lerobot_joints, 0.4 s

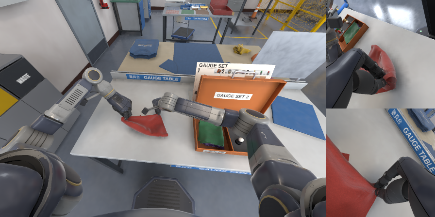R joints 12 65 -88 85 37 -64 50, 507 76 46, 0 0 -100, 87 49 0, 0, tips 12 39 125, 19 51 126, 8 48 124, -10 43 56, -22 42 51. L joints 59 66 -75 85 101 -99 -83, 424 235 105, 0 0 -100, 33 94 0, 0, tips 13 -41 124, 20 -53 126, 6 -47 124, -10 -43 56, -22 -42 51. Torso joints 553. Base. Head 5 52. Camera 109 8 607, 61 5 -79, 9 -100 0
{"right_j1.pos": 11.7, "right_j2.pos": 65.2, "right_j3.pos": -87.8, "right_j4.pos": 85.2, "right_j5.pos": 37.3, "right_j6.pos": -64.4, "right_j7.pos": 50.3, "right_grip.pos": 0, "right_thumb_x.pos": 11.5, "right_thumb_y.pos": 38.9, "right_thumb_z.pos": 124.6, "right_index_x.pos": 18.8, "right_index_y.pos": 50.8, "right_index_z.pos": 125.5, "right_middle_x.pos": 7.6, "right_middle_y.pos": 48.3, "right_middle_z.pos": 124.3, "right_ring_x.pos": -10.2, "right_ring_y.pos": 43.4, "right_ring_z.pos": 55.7, "right_little_x.pos": -21.9, "right_little_y.pos": 41.6, "right_little_z.pos": 50.8, "left_j1.pos": 58.7, "left_j2.pos": 65.7, "left_j3.pos": -74.7, "left_j4.pos": 84.7, "left_j5.pos": 101.1, "left_j6.pos": -99.0, "left_j7.pos": -82.7, "left_grip.pos": 0, "left_thumb_x.pos": 12.8, "left_thumb_y.pos": -41.5, "left_thumb_z.pos": 124.1, "left_index_x.pos": 19.6, "left_index_y.pos": -52.7, "left_index_z.pos": 126.2, "left_middle_x.pos": 5.9, "left_middle_y.pos": -46.6, "left_middle_z.pos": 123.8, "left_ring_x.pos": -10.4, "left_ring_y.pos": -42.7, "left_ring_z.pos": 55.9, "left_little_x.pos": -21.8, "left_little_y.pos": -41.7, "left_little_z.pos": 50.6, "t1.pos": 552.8, "forward.pos": 0.0, "left.pos": 0.0, "turn_left.pos": 0.0, "pan.pos": 5.0, "tilt.pos": 52.0}

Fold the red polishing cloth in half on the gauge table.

{"right_j1.pos": 12.9, "right_j2.pos": 70.5, "right_j3.pos": -84.0, "right_j4.pos": 89.4, "right_j5.pos": 42.5, "right_j6.pos": -70.7, "right_j7.pos": 50.4, "right_grip.pos": 0, "right_thumb_x.pos": 18.0, "right_thumb_y.pos": 67.4, "right_thumb_z.pos": 112.1, "right_index_x.pos": 19.1, "right_index_y.pos": 35.0, "right_index_z.pos": 118.9, "right_middle_x.pos": 5.0, "right_middle_y.pos": 39.2, "right_middle_z.pos": 119.1, "right_ring_x.pos": -10.3, "right_ring_y.pos": 43.1, "right_ring_z.pos": 55.7, "right_little_x.pos": -21.2, "right_little_y.pos": 40.9, "right_little_z.pos": 51.5, "left_j1.pos": 56.5, "left_j2.pos": 69.5, "left_j3.pos": -70.9, "left_j4.pos": 85.6, "left_j5.pos": 104.9, "left_j6.pos": -101.9, "left_j7.pos": -78.8, "left_grip.pos": 0, "left_thumb_x.pos": 17.8, "left_thumb_y.pos": -67.2, "left_thumb_z.pos": 112.3, "left_index_x.pos": 19.5, "left_index_y.pos": -35.8, "left_index_z.pos": 119.3, "left_middle_x.pos": 4.8, "left_middle_y.pos": -37.1, "left_middle_z.pos": 118.3, "left_ring_x.pos": -10.6, "left_ring_y.pos": -43.0, "left_ring_z.pos": 55.7, "left_little_x.pos": -21.4, "left_little_y.pos": -41.6, "left_little_z.pos": 50.5, "t1.pos": 553.0, "forward.pos": -0.1, "left.pos": 0.2, "turn_left.pos": 0.0, "pan.pos": 5.0, "tilt.pos": 52.0}
